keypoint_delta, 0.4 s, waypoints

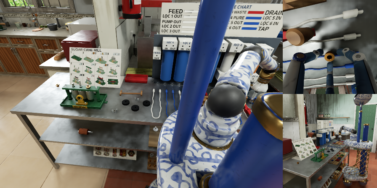R 766 627 779, 1 100 0, 72 0 70, 41, tips 0 -28 146, 25 15 147, -25 15 146. Base. Camera 649, 0 59 80, 100 0 0

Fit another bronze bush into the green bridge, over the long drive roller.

R500500500511500510490500490t500508500i492496500m505497500 B500500500
